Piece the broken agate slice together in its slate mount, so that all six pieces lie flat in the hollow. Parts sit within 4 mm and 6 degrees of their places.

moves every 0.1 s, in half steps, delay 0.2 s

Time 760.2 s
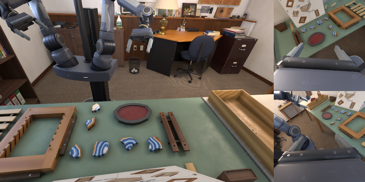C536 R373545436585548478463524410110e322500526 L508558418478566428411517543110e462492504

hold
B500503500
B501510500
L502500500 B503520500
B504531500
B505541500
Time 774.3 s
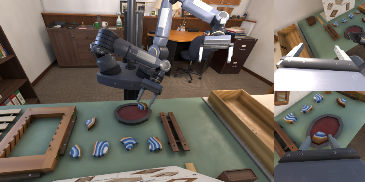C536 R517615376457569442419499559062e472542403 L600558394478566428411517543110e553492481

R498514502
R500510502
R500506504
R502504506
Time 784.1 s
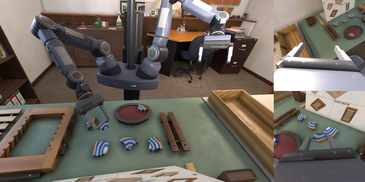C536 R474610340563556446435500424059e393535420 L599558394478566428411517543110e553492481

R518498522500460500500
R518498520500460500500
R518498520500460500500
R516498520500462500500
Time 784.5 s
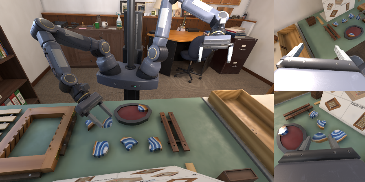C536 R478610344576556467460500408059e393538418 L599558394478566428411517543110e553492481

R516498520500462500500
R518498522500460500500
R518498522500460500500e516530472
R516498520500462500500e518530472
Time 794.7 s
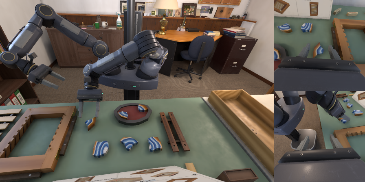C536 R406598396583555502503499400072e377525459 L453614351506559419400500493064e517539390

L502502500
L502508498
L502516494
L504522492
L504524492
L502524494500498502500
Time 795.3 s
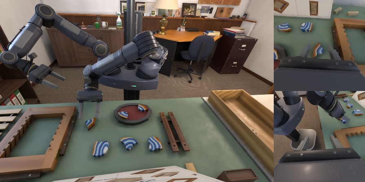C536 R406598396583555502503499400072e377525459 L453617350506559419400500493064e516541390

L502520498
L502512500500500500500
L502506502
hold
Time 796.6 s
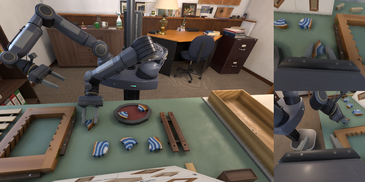C536 R406598396583555502503499400072e377525459 L454622349506559419400500493043e515544389

L502486500
L502476502
L504468504
L516464506498504500500
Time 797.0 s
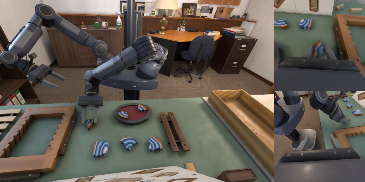C536 R406598396583555502503499400072e377525459 L454621349506559420400499493043e516543389

L534462510500508500500
L558464516500512500500
L582470523500518500500
L594482527500522500500
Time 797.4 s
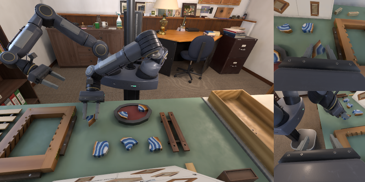C536 R406598396583555502503499400072e377525459 L458614350502559419400499497043e525535390

L598492527500522500500
L600498527500522500500
L600498527500522500500e608472527
L598498527500520500500
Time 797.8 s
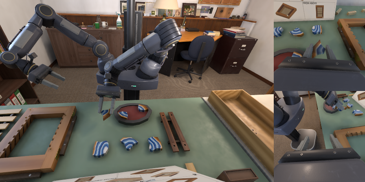C536 R406598396583555502503499400072e377525459 L478610356489559420401499513043e547526393

L600500529500522500500
L598500529500522500500
L596500529500522500500
L582504525500518498500
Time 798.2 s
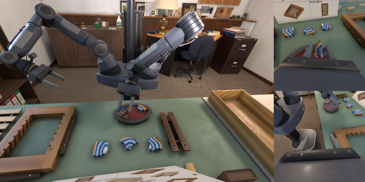C536 R406598396583555502503499400072e377525459 L499611361476559423404499529043e570519404

L568508521500514498500
L542508512500510500500
L520506506
L506504500
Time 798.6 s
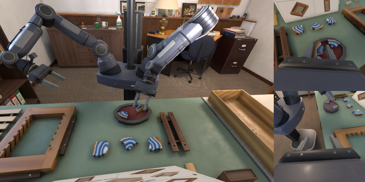C536 R406598396583555502503499400072e377525459 L515612366468559426408500540043e584517415

L502504500
hold
L502500502
hold
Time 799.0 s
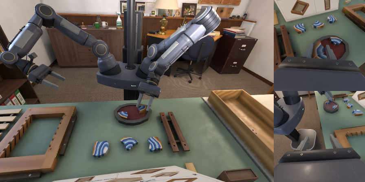C536 R406598396583555502503499400072e377525459 L516613366466559427409500541043e585518415

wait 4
L500500498
L498500494
L496500492
L496500492
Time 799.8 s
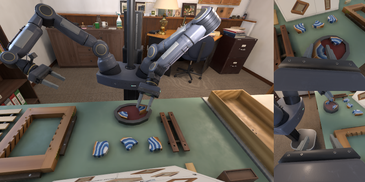C536 R406598396583555502503499400072e377525459 L516613365467559427409500541043e585519414

L498502496
L500506500
L502508502
L502510502
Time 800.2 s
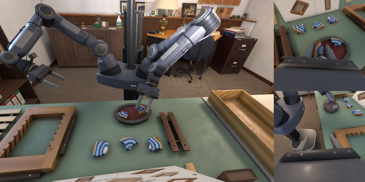C536 R406598396583555502503499400072e377525459 L515614364467559427409500541043e585520413

L500508502
L500508502
L500508504
L500510502
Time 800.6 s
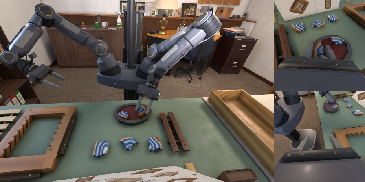C536 R406598396583555502503499400072e377525459 L515616364467559427409500541043e585522411

L502508502
L504506502
L504504502
L504502502
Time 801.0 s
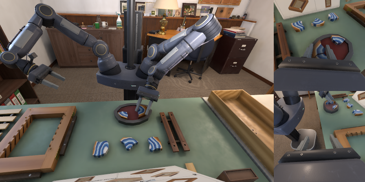C536 R406598396583555502503499400072e377525459 L515618364467559427409500541043e586525409

L502500502
hold
hold
hold
L502500502498498500530
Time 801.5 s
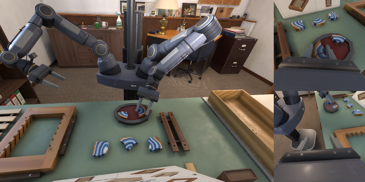C536 R406598396583555502503499400072e377525459 L515619364467559427409500541043e586525409

hold
L500498502500500500500
hold
hold
hold
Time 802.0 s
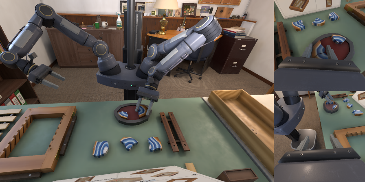C536 R406598396583555502503499400072e377525459 L515619364467559426409500541063e586525408

hold
hold
L502496500
L502490500
L500482502
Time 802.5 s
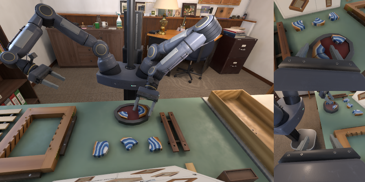C536 R406598396583555502503499400072e377525459 L515619364467559426409500541073e586525408

L498478500500502500500
L494476486500508500500
L490476468500514500500
L480482446500524500500
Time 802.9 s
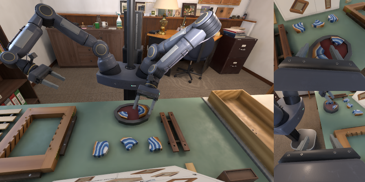C536 R406598396583555502503499400072e377525459 L515615363465559427410500543073e586521412

L473488430500532500500
L469494422498536500500
L467498416498538502500
L469504418500538502500
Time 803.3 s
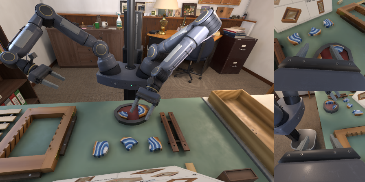C536 R406598396583555502503499400072e377525459 L509612349451559436421500561073e587522412

L469506420500538500500
L471508426500536500500
L474506438500530500500
L484504460498520500500
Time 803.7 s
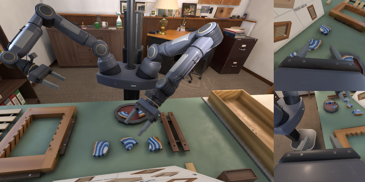C536 R406598396583555502503499400072e377525459 L502613331435559452440500580073e589535403

L490502480498510500500
L498502494
hold
L502498500
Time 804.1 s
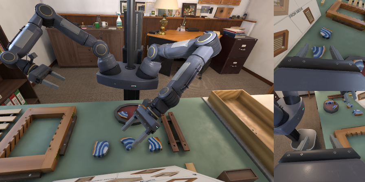C536 R406598396583555502503499400072e377525459 L499615326431559458448500586073e588541399

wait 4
L498504500500500500508
L496510500
L492516498500502502500
L490522496
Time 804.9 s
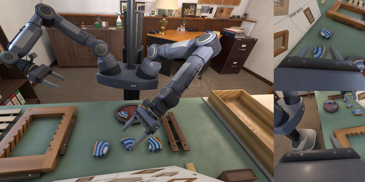C536 R406598396583555502503499400072e377525459 L499615325431559458448500585074e588542398

L492524496
L494522498
L498518500
L500512502
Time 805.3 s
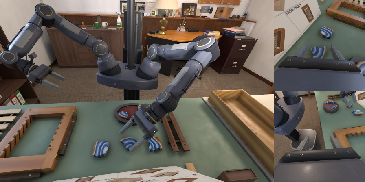C536 R406598396583555502503499400072e377525459 L497620324430558458449500586081e587547395

hold
L500500502
hold
hold
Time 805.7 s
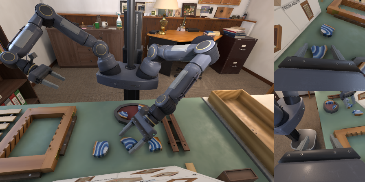C536 R406598396583555502503499400072e377525459 L497622324430558458449500586081e587548395

L502498502500500500460
L502498502500500500460
L502498502500500500460
L500500502500500500460
L500500502500500500460
L500500502500500500490
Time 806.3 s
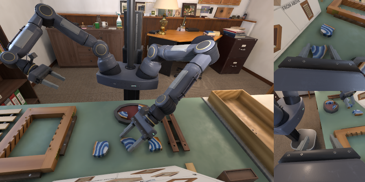C536 R406598396583555502503499400072e377525459 L497622324430558458449500586061e587548395

L500498502500500500490
L500492502500500500490
L500486502
L502474500
L502466502
L500460512500494500500
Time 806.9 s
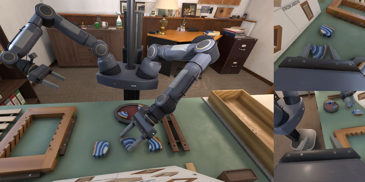C536 R406598396583555502503499400072e377525459 L497621324430558458449500586061e587546396

L498460524500486500500
L494466538500476500500
L492474550500468500500
L494484556500464500500e448424524
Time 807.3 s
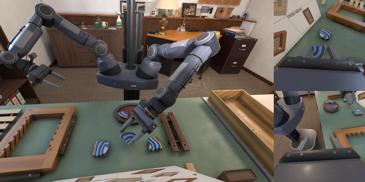C536 R406598396583555502503499400072e377525459 L497613327433558453443500582061e584535400

L494492558500462500500
L494496560500460500500
L496498560500460500500
L496498558500462500500
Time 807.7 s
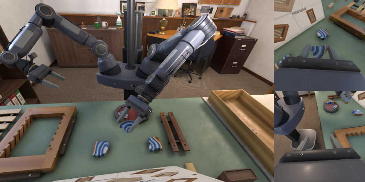C536 R406598396583555502503499400072e377525459 L495610339448558437423499564061e572520404

L494500558500462500500
L494500558500462500500
L494500562500460498500
L494500560500462498500
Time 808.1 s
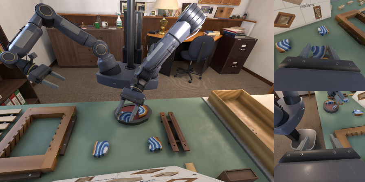C536 R406598396583555502503499400072e377525459 L493610352468558425408499539061e558514404

L494500560500462500500
L496504550500468500500
R502498502 L496506540500474500500
L498508524500484500500
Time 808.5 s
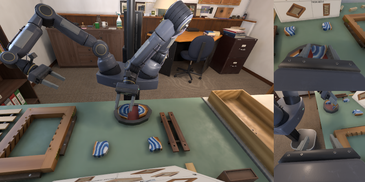C536 R406598396583555502503499400072e377525459 L492611364490558419401500513061e544515402

L500506510
L502506502
hold
L502502502
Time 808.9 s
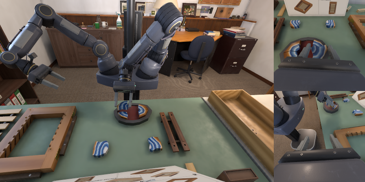C536 R406598396583555502503499400072e377525459 L492612368498558419400500503061e539516401

L502500502
hold
hold
hold
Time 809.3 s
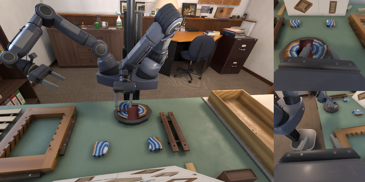C536 R406598396583555502503499400072e377525459 L492613368497558419400500503061e539517401

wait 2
L502500502500498500500
L502504502
L500506502
L500508502
L502508502
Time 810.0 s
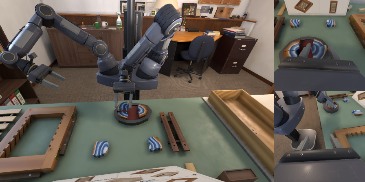C536 R406598396583555502503499400072e377525459 L492614368498558419400500502061e538517400

L502508502
L504508502
L504508500
L504510500
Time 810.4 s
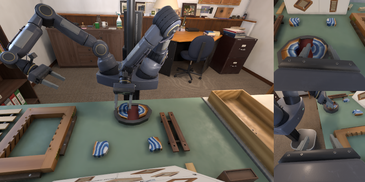C536 R406598396583555502503499400072e377525459 L492616368498558419400500503061e537519399

L504510500
L500508500
L498506502
L498504502
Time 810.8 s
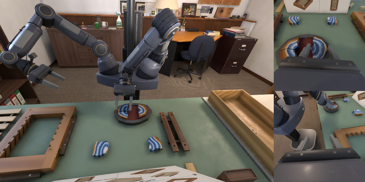C536 R406598396583555502503499400072e377525459 L492618368498558419400500502061e536521397

hold
L502500500
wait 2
L502500502500498500519
hold
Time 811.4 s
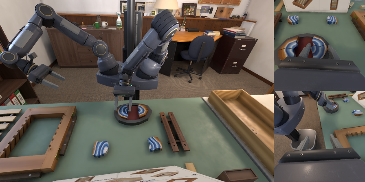C536 R406598396583555502503499400072e377525459 L491619368498558419400500503061e535522397

hold
hold
hold
hold
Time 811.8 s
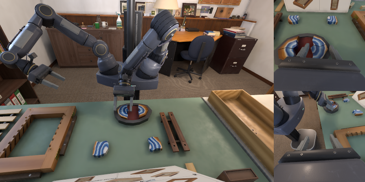C536 R406598396583555502503499400072e377525459 L491619368499558419400500502080e535522397

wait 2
L502494500
L502488500
L502482502
L500480500
L496478486
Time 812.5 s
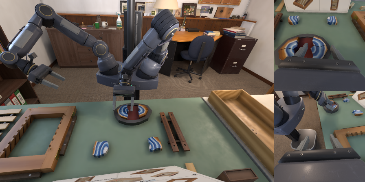C536 R406598396583555502503499400072e377525459 L491618367499558419400500502080e536520398

L490476468498496502500
L482482446498494502500
L477488428500492500500
L475494420500490500500
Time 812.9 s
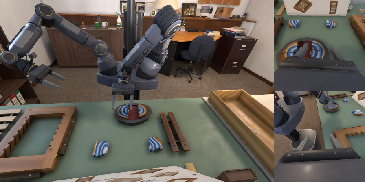C536 R406598396583555502503499400072e377525459 L490613363500558418400500500080e537518399

L473496414500490500500
L473498414500490500500
L471500414500490500500
L471504416498490502500
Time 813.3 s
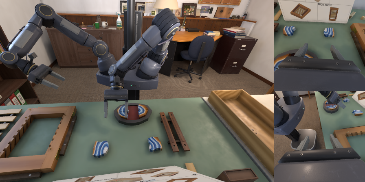C536 R406598396583555502503499400072e377525459 L484612345506558419400500493080e534523396

L473506416498492502500
L477506426498492500500
L478506436498494500500
L484504460500496500500
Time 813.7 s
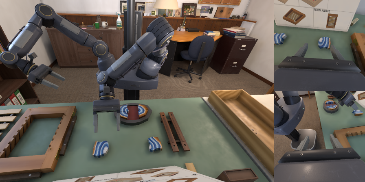C536 R406598396583555502503499400072e377525459 L477613327512558419401500486080e528531391

L494502480
L498500494
hold
hold
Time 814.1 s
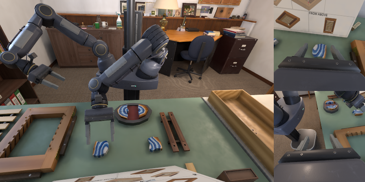C536 R406598396583555502503499400072e377525459 L474614319514558420401500483080e525535390

hold
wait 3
L502502500
L502508496
L502516492
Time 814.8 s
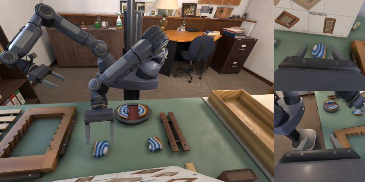C536 R406598396583555502503499400072e377525459 L474615319514558420401500483080e525535390

L502520492498502502500
L500524494
L502524496
L502518498
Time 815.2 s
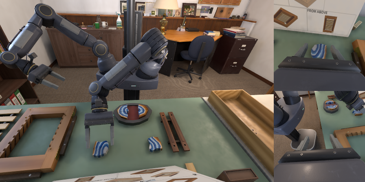C536 R406598396583555502503499400072e377525459 L474619317513558419401499484080e525538388

L502512500
hold
hold
hold
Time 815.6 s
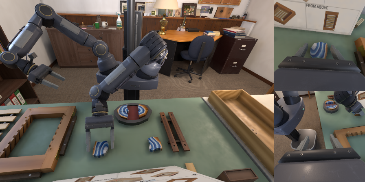C536 R406598396583555502503499400072e377525459 L474623316513557419401499484080e524540387

L502498502500502500460
L502498502500502500460
L502498502500500500460
hold
L502498502500500500460
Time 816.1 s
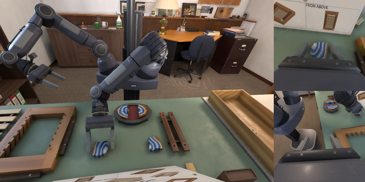C536 R406598396583555502503499400072e377525459 L474622316512557419401499485072e524540387

L502498500500500500460
L502498500500500500490
L502498502500500500490
L502496502500500500490
